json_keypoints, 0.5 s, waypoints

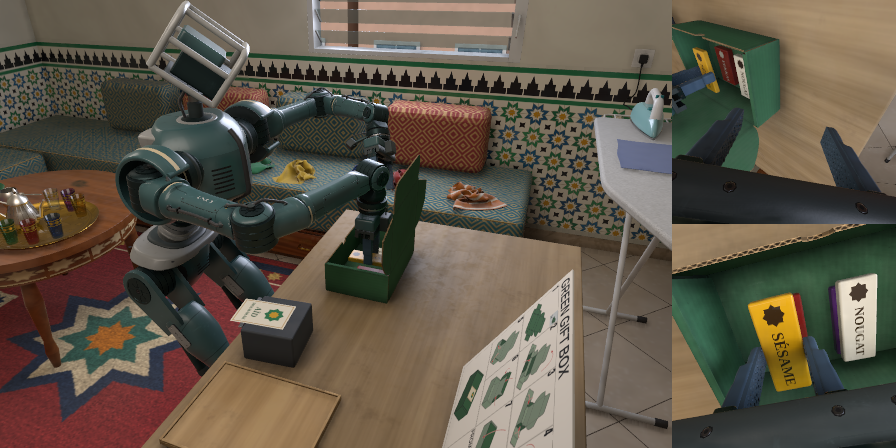R 511 -38 76, 0 0 -100, 0 100 0, 40. L 454 243 143, 30 -57 -76, 21 82 -53, 80. Base. Camera 837 -1051 725, -34 82 -47, 93 37 -2
{"right": {"points": [511.3, -38.2, 195.7, 511.3, -67.7, 75.7, 511.2, -8.2, 75.8]}, "left": {"points": [417.4, 311.8, 234.4, 464.3, 284.2, 116.3, 442.7, 202.0, 169.5]}, "base": [0.0, 0.0, 0.000]}

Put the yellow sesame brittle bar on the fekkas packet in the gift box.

{"right": {"points": [512.2, -35.0, 158.4, 512.5, -71.2, 38.3, 512.6, 2.4, 38.6]}, "left": {"points": [417.4, 311.6, 234.6, 464.3, 283.9, 116.5, 442.8, 201.8, 169.7]}, "base": [-0.1, -0.2, 0.001]}
